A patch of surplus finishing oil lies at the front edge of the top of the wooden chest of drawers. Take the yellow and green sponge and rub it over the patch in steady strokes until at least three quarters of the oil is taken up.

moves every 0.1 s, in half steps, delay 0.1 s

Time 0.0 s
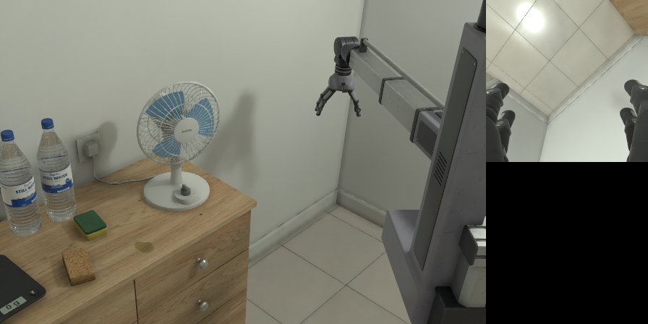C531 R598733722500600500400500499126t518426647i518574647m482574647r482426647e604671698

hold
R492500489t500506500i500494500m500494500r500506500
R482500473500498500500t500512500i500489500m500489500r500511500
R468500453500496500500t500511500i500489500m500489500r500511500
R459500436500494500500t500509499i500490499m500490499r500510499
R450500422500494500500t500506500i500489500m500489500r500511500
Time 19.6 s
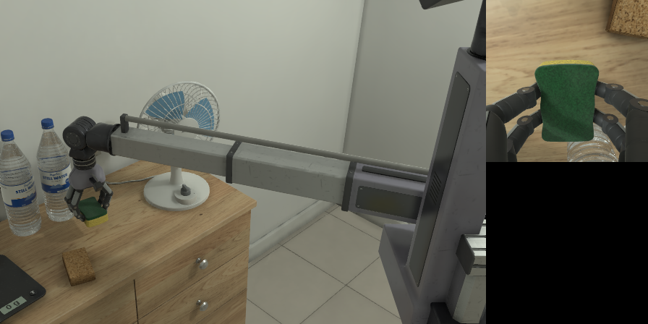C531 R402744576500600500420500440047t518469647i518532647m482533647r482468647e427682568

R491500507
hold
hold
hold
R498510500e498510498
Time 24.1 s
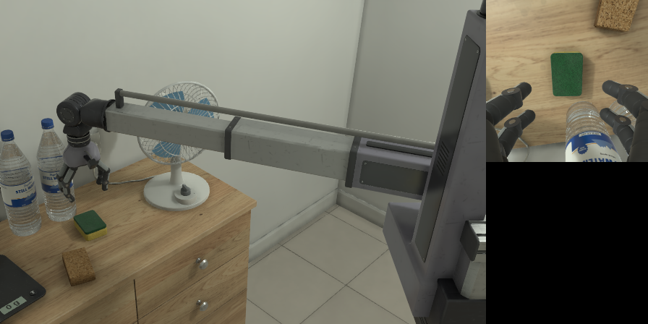C531 R400728577500600500420500440080t518452647i518548647m482548647r482452646e424666570

hold
hold
hold
hold
hold
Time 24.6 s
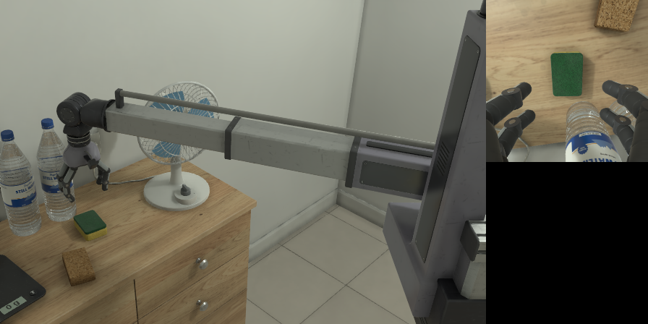C531 R400728577500600500420500440080t518452647i518548647m482548647r482452646e424666570

hold
hold
hold
hold
hold
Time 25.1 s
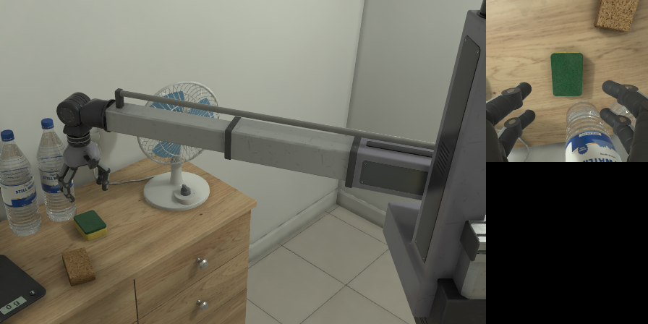C531 R400728577500600500420500440080t518452647i518548647m482548647r482452646e424666570

hold
hold
hold
hold
hold
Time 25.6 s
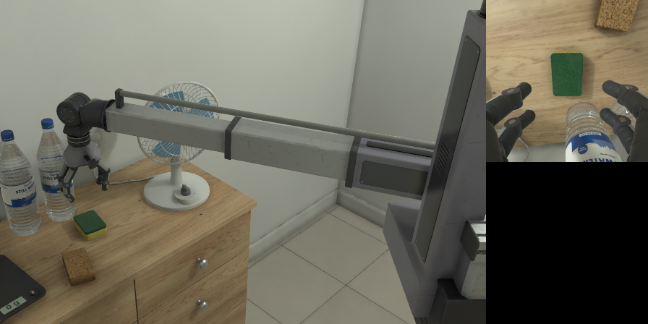C531 R400728577500600500420500440080t518452647i518548647m482548647r482452646e424666570

done
